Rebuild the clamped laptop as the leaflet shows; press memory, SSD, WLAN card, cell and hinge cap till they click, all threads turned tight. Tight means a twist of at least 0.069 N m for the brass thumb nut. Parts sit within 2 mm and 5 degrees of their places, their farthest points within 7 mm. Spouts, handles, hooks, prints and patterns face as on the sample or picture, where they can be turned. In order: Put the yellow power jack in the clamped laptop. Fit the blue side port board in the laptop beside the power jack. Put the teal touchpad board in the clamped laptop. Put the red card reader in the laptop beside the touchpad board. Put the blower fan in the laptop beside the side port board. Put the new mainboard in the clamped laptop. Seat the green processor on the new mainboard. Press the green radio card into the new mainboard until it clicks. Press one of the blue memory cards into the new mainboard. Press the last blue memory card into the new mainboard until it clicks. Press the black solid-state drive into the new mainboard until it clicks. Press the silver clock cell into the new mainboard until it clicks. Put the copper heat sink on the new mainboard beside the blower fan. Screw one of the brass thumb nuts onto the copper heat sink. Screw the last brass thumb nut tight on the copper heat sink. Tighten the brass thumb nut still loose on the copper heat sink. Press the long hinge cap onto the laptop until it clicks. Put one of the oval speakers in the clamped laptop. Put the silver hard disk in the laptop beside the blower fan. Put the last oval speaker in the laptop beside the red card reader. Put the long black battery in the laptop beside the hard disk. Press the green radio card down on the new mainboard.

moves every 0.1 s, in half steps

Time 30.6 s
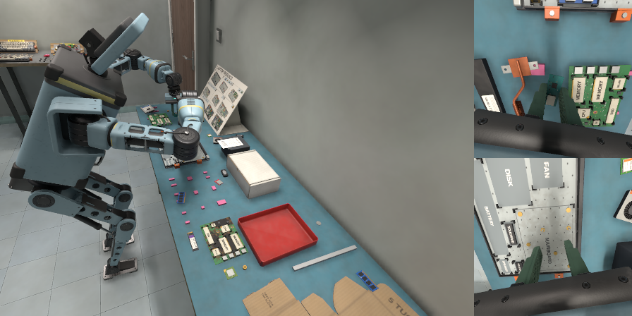C536 R459662506500600500584500555038e464621431 L423667582500600501402500478021e358600622

R574508387500488500500e492498387 L518500370499492501500
R573510389500488500500e485498394 L516500369499492501500
R571512390500490500500e479496402 L516500369500490500500
R573516389499490499500e475494409 L518502370499490499500
R573518389499488499500 L518502370499490499500
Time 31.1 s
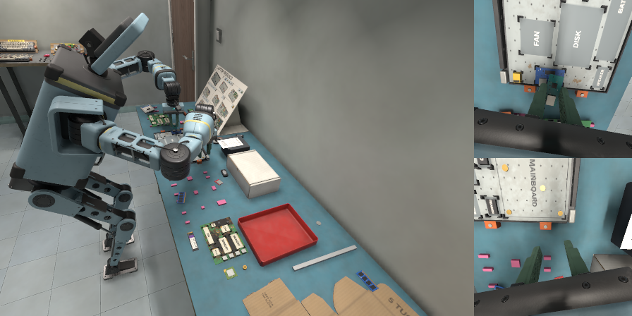C536 R479665476500600500577500563038e460620402 L428667546500600500405500470021e382597607

R571520390500488500500 L516502371500490500500e584496417
R564518403500490500500 L518504373500492500500e580498407
R554516416499492499500e486502472 L516508374499492499500e570504403
R537512441499494499500e485496473 L513512388499492499500e556510411
R523508463 L512512407499492499500e543508421
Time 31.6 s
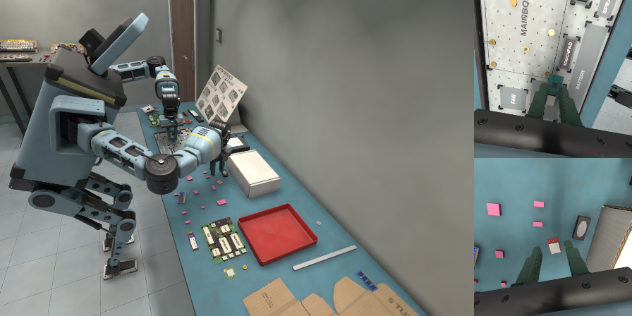C536 R494669452500600499572500570038e453620388 L432669513500600500407500462021e402598583

R511506483500498500500 L509514432
L506510458
L504504482
L501500496500498500500
hold
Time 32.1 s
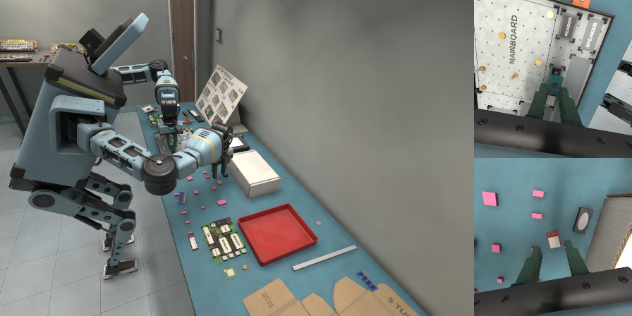C536 R496670450500600499571500570038e452620387 L433671503500600500408500460021e407600574

L499500501500500500500
hold
L500502500
R500510500 L501504496
R500522500 L503508494
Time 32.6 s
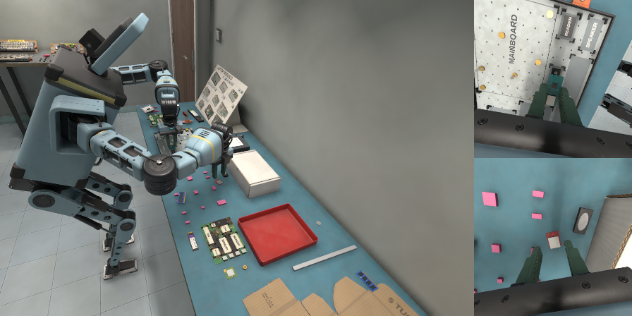C536 R496671450500600499571500570038e452620387 L433671502500600500408500460021e407600573

R501534501 L504516493
R501542501 L504522493
R501538501501500499500 L503520494
R500528500 L501516496499500499500
R500518500 L501510499
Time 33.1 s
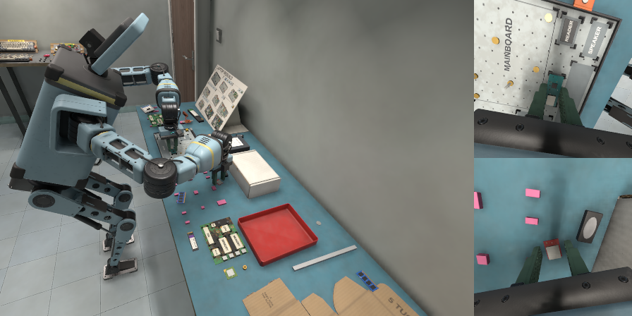C536 R496680451501600500571500570038e452623387 L434676501501600500408500460021e408603572

R500512500 L501506499
L501506499
hold
hold
R500512500500502500461
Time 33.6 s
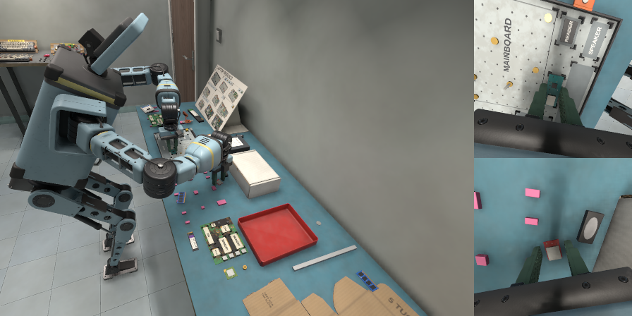C536 R496680451500600500571500570038e452624387 L434676501501600500408501460021e408603571

hold
R501512499500500500500
hold
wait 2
L500504500
L500500500500500500510
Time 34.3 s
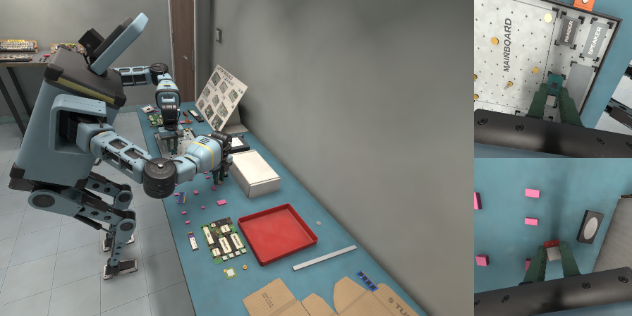C536 R496680451500600500571500570023e452624387 L434676501501600500408501460023e408603571

hold
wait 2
L503500500
R501508499 L503496500
R500502500 L503488500
R494486503500502500500 L500474503
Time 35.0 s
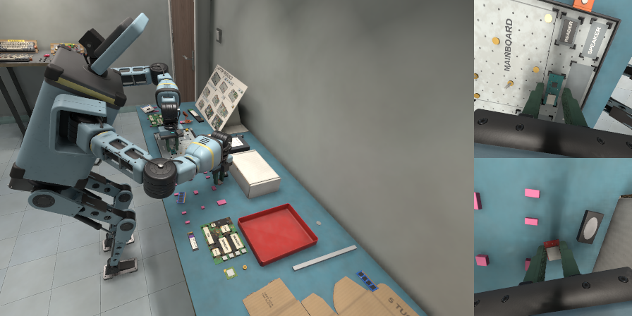C536 R496680451500600500571500570023e452624387 L434675501501600500408501460031e408603572

R484468507 L497462508
R467452518500506500500e500478494 L490454527e484468527
R446450531500510500500 L484452549499500501503e477466548
R426458545500514500500e503488500 L475460578e460472573
R408470555499518501500 L467472600e447480589
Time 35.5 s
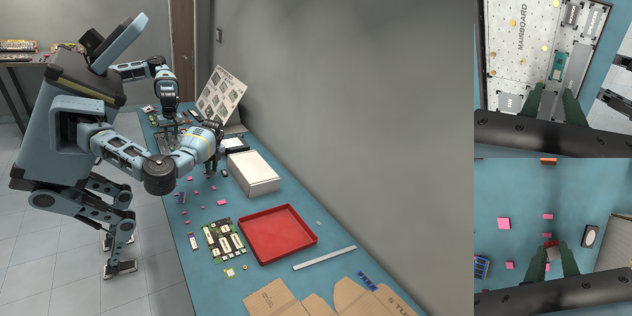C536 R485669457501600500576499565023e452620387 L431664511501600499408500460034e402595582

R396484560500520503500 L461482614
R395492562501520501500 L461488620
R392504562500520503500 L461494623
R394508560499520501500 L460498624e405500586
R406512553500518500500 L458504626e395504581
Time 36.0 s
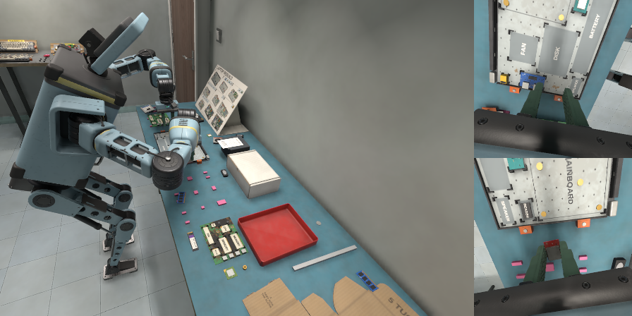C536 R457668473501600500587500550023e457623396 L421661543501600499408500460034e380594609

R422512543500516500500 L460508624e391510571
R446510531501512501500 L461514623
R466510520500506503500 L460518619
R484504510 L464516606501498501500
L470518589e423514522
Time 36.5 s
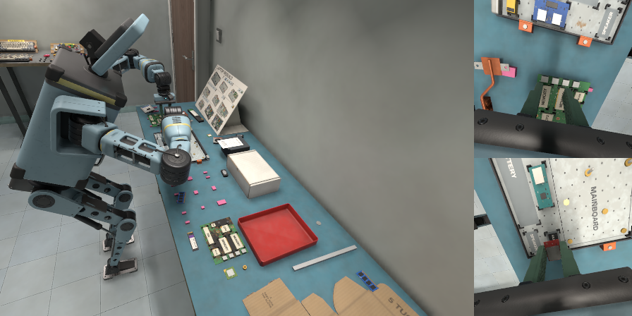C536 R443670481500600500591500542023e460626406 L410664575500600499409500459034e350600624

L480514565
L488508540
L494504520
hold
hold
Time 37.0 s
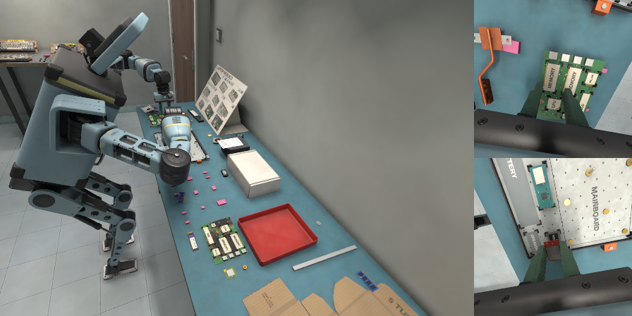C536 R443670480500600500591500542023e459626406 L407666585500600499409500459034e342601626

hold
hold
hold
L500500497
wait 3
R501506501
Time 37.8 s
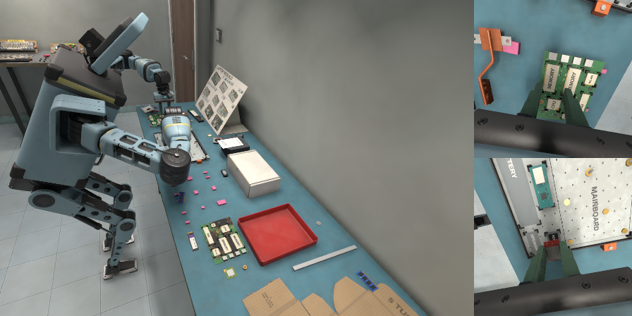C536 R444670480500600500591500542023e459626406 L407666584500600500409500459034e342601626

R501512504
R501520504501502499500
R500524506
R500522506
R499516504
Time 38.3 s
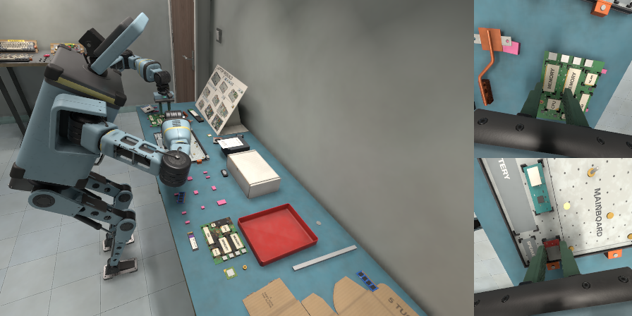C536 R444676482501600500591499541023e459629406 L407666584500600500409500459034e342601626

R500510503
R501506501
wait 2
R501502501
R501500501501500501510
R501500501501500501506
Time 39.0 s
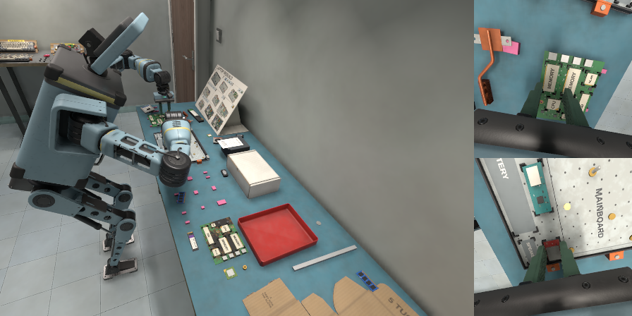C536 R444676482500600500591500541023e459629406 L407666584500600500409500459034e342601626

hold
hold
hold
hold
hold
R500494500
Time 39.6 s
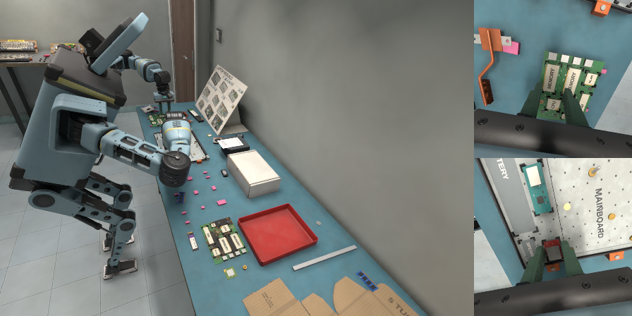C536 R444676482500600500591500541029e459629406 L407666584500600500409500459034e342601626

R501486501
R503472503
R506460509
R520450526500504500500
R536446543499508499540
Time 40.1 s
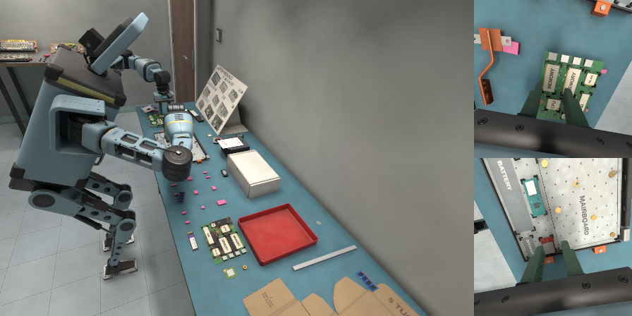C536 R447666486500600501592500539029e461625409 L407666584500600500409500459034e342601626

R556450565500512500500e518468564
R572458584500514500500e516470576
R580466595500516500500e512476592
R583472598500518500500e506476598
R586482601500518497500e499478599
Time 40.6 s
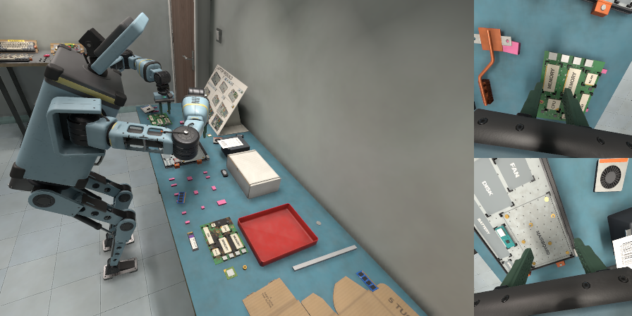C536 R466656509499600500597501526069e464618431 L407666584500600500409500459034e342601626

R586494598500518497500e492480603
R580514592501516499500e485490599
R576532588501516499500e477498599
R565546577500514497500e471502593
R555548564500512497500
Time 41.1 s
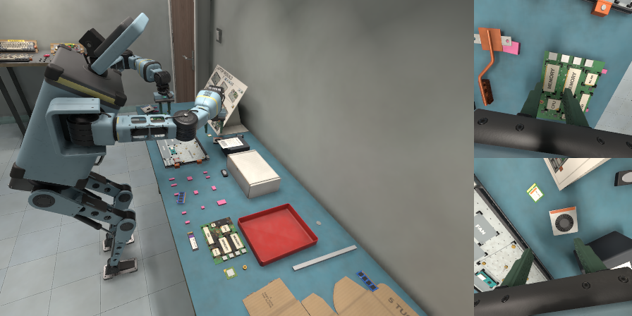C536 R485662532500600499599500512069e459615458 L407666584500600500409500459034e342601626

R545542548500508497500 L500500500
R529534533500506497500
R517520517
R508510506
R504504501501500499500
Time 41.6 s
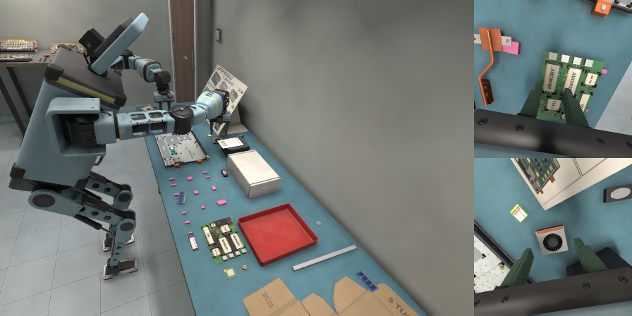C536 R491668538501600499600500508069e453616471 L407666584500600500409500459034e342601626

R500502500
hold
hold
R500508500 L501506501
R499522499 L501516504500498500500
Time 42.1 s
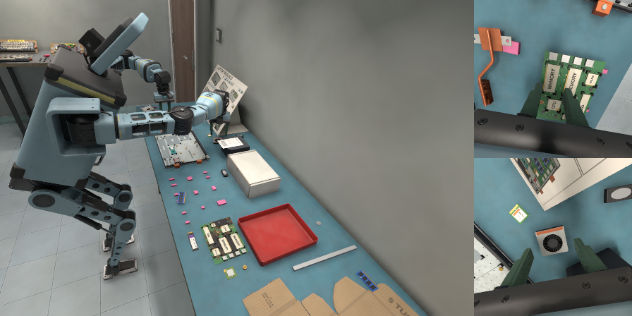C536 R491669538501600500600499508069e453616471 L407667585500600500409500459034e342601626

R499536496 L501528507500496500500
R499544496 L501538510501494499500
R499538496 L501540507501494499500
R499524499 L500534506
R500510500 L500522503500498500500
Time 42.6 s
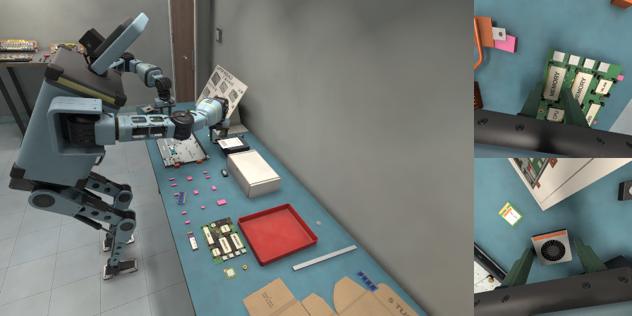C536 R491678537501600500600499508069e453622469 L407676586500600500411500455034e342605626

L500514500
hold
L500502500
R500500500501500501460
R500500500501500501460
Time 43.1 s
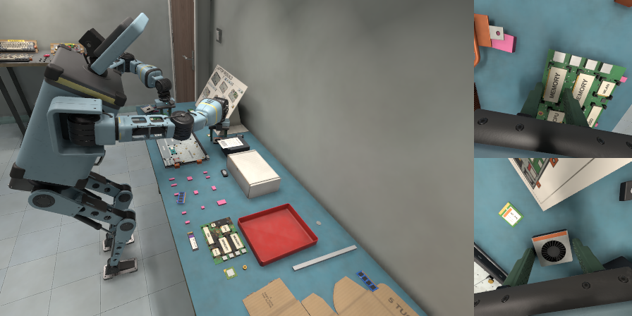C536 R491678537500600500600500508058e453622469 L407677586500600500411500455034e343606626

R500500500500500500460
R500500500500500500460
R501500501500500500490 L500502500500500500465
R501500501500500500490
R500500500500500500490
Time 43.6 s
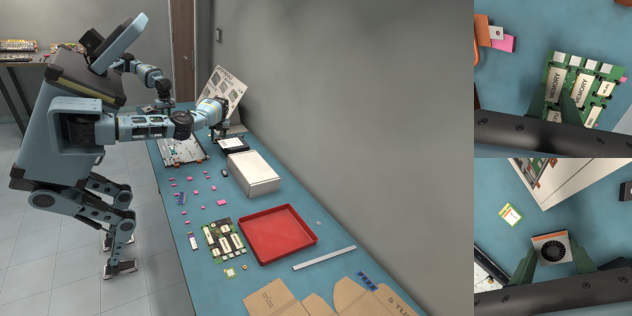C536 R491678537500600500600500508054e453622470 L407677586500600500411500455023e343606626

R500500500
hold
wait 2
R500496500 L500498500
R499488499500502500500 L500492500
R492474500500508500500 L504478499500502500500
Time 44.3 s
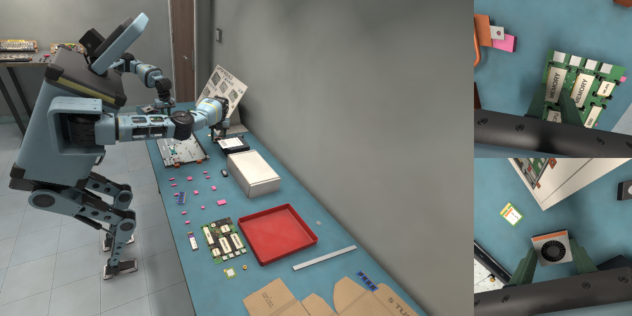C536 R490677537500600500600500507054e453621469 L407676586500600500411500455023e342606626

R477464500500516500500 L508464500e504480499
R455458500500532500500 L511458500500504500500e507476499
R435458500500548500500e517490469 L513458499500506500500
R414468501499562501500 L513466499
R404478499499570501500 L513474499500504500500
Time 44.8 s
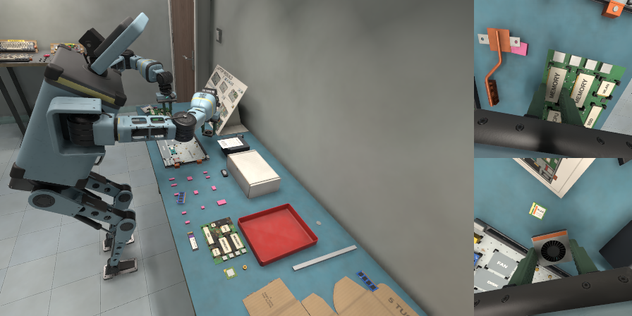C536 R474667537501600500594499466054e457619463 L410667586501600500409501458023e344601626

R397494501500576503500 L508486500
R394502501501578501500
R397512501500576500500e496528499
R405516501499570501500e493526504
R424518499500556503500
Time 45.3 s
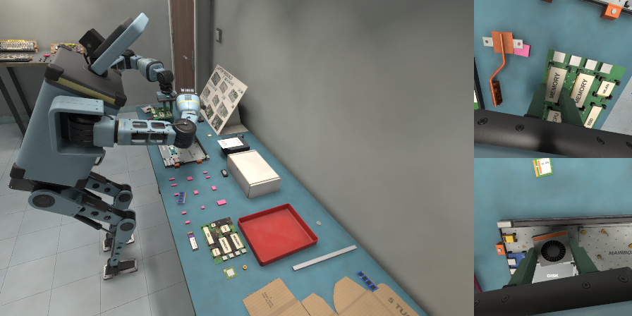C536 R448669537501600500553499415054e456626461 L411665586501600500409501459023e345601625

R449514500501538501500
R472510500500522500500 L500500500500500503500
hold
R497502500
hold
R500500500
R501502501
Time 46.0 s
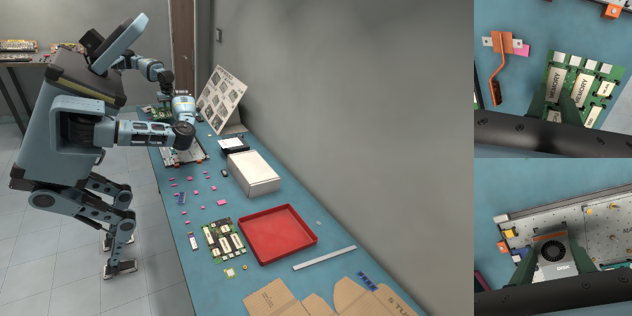C536 R443670537501600500541500409054e455629462 L411665586500600500409500459023e345601625

R501508501
R503516500
R504520499
R504520499
R504518501499500501500
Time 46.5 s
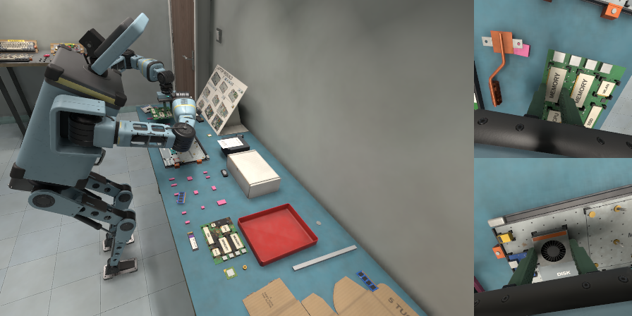C536 R443674537501600500541500409054e455631461 L411666586500600500409500459023e345601625

R501514501
R500508500500500500500
R501506499
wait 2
R500502500
R500502500500500500510
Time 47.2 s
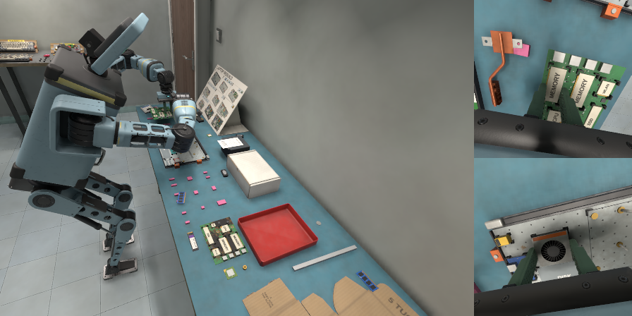C536 R444676537501600500541500409054e454632462 L411666586500600500409500459023e345601625

R500500500
hold
hold
hold
R500496500
R501488499 L501498496
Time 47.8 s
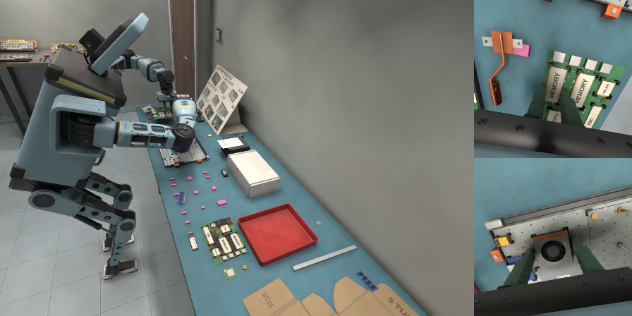C536 R444676538501600500541500409064e455632462 L411666586500600500409500459023e345601625

R501474496 L510496487
R504462490e509476494 L520492475
R511456475500500503500e520458478 L540488452500500500500
R520456452499500504484e527456454 L558486431
R533464422499500504500e533456425 L574484413
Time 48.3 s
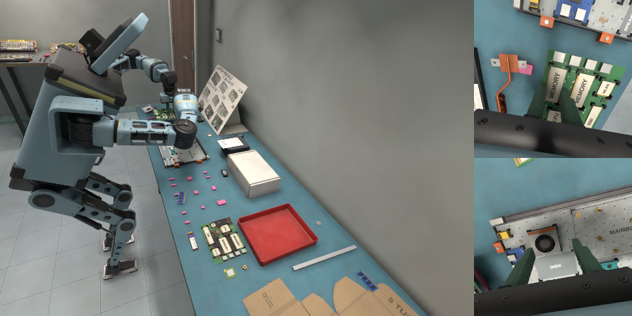C536 R446666532500600500541500409057e458624457 L419664577500600500409500459023e357598622

R542476400497500506500e532464401 L584484403
R545486386496500507500e525480388 L587492397
R547488380496500507500 L588498396
R549490379497500506500 L587504395e604504414
R549492379497502506500 L586508399e594502407
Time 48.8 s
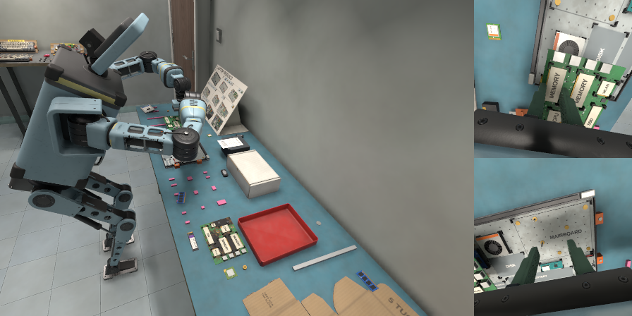C536 R458662502494600497541500409048e464619427 L442662550499600500409500459023e387597603

R549494379496500507500 L578512409
R549496379496500507500 L567514423
R549496379496500507500 L547510445
R549496379497500506500 L529508466
R547496380497500506500e465486411 L516502487
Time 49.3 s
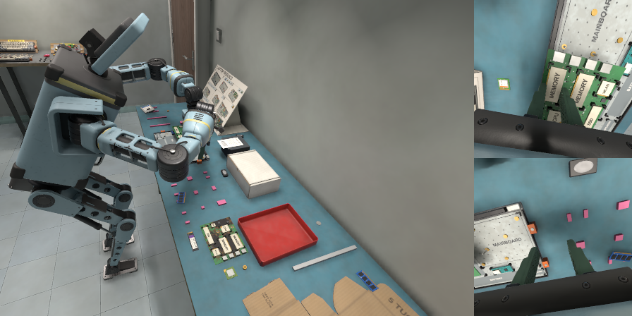C536 R472660469488599495541500409048e458619398 L458665531500600500409500459023e402600584

R549498382496500507500e464484421
R550502380496500507500e464490432
R547504380497500506500e464494440
R549504379497500506500e465492447
R550504377497500506500e469492457
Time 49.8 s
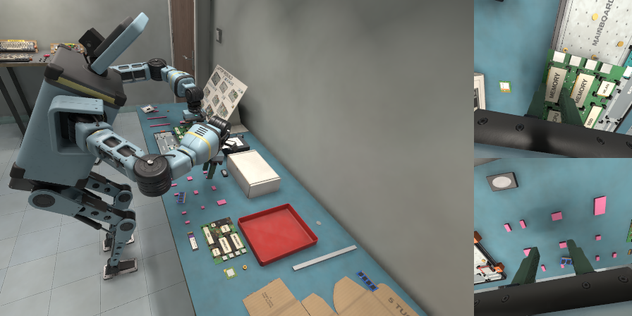C536 R485661437482598493541501409048e448616380 L458665531500600500409500459023e402600583

R550508380496500504500e475492466
R549508382496500504500e479492473
R549508382496500507500
R552508379496500507500
R550512380496500504500
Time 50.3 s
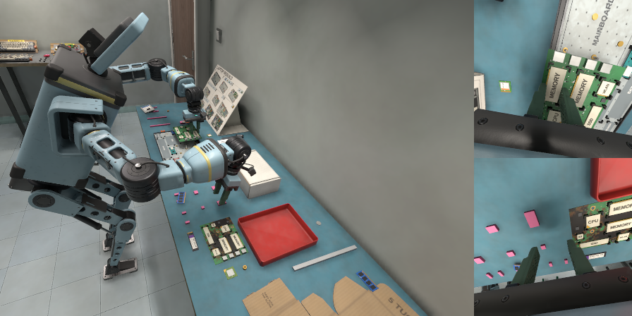C536 R499663405476596490541501409048e444614374 L458665531500600500409500459023e402600583

R549512382496500504500
R543510396496500504500
R537508413497500503500
R527506439
R519504462497500500500
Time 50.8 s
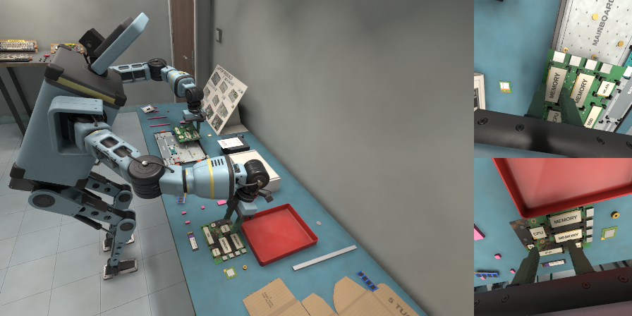C536 R509665379472595489540501408048e447615378 L458665531500600500409500459023e402600583

R511502483
hold
hold
hold
B500499500
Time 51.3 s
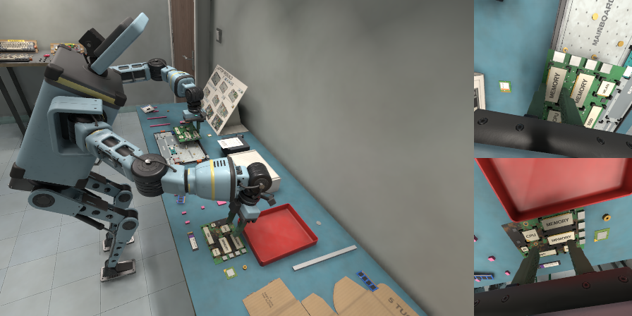C536 R510665376472595488540500408048e448615380 L458665531500600500409500459023e402600583

B498496500
B496490500
B493482500
B490475500
B488471500
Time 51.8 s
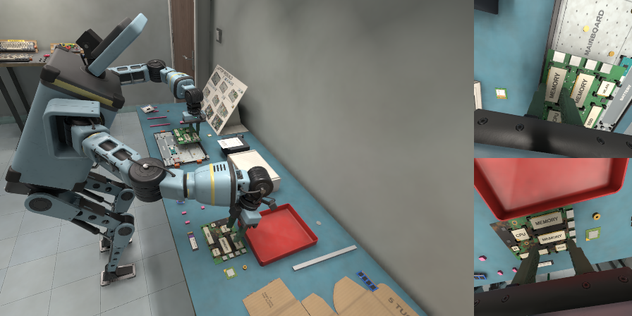C536 R511665369472595487540500408048e449615372 L459666524500600500409500459023e403600576

B487468500
B487467500
B487467500
B488470500
B490474500
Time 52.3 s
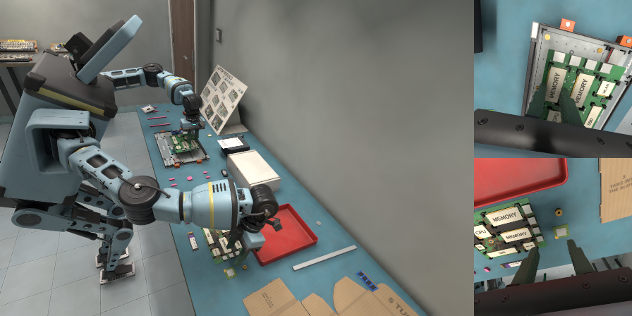C536 R512665350472595488540500408048e450615354 L460665505500600500409500459023e403600557

B492480500
B495487500
hold
hold
hold
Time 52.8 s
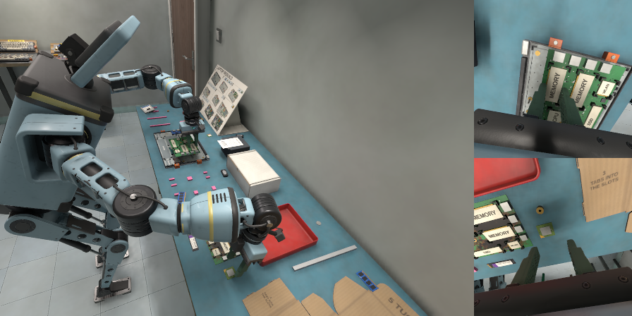C536 R512665344472595488540500408048e450615347 L460665498500600500409500459023e404600551

hold
hold
hold
hold
hold
